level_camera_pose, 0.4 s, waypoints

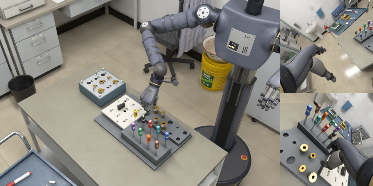R 58 1165 1098, 0 100 0, -54 0 -84, 24, tips 16 19 124, 15 74 125, 7 44 74, -10 40 66, -21 39 59. L 492 802 825, 0 100 0, 75 0 67, 96, tips 15 12 123, 21 -106 124, 4 -106 125, -13 -107 122, -28 -104 102. Base. Camera 2143, 0 69 73, 100 0 0
R515791525500600500446500416024t500500500i500500500m500500500r500500500l500500500 L623701456500600500575500567096t500500500i500500500m500500500r500500500l500500500 B500500500

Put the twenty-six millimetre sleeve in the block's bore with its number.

R530796514500600500450500413024i500499499m500500499l500500499
